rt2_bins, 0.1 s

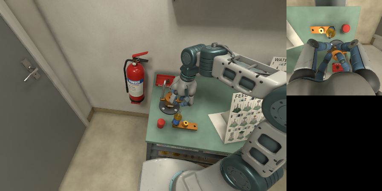R 429 47 1035, 1 0 -100, 72 70 1, 28, tips 0 -25 156, 22 0 155, 0 23 155, -23 0 155. Base. Camera 15 173 1559, 63 8 -78, 13 -99 0

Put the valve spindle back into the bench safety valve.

0 121 124 124 128 128 128 217 128 128 128 128 128 128 128 128 128 128 128 128 128 128 128
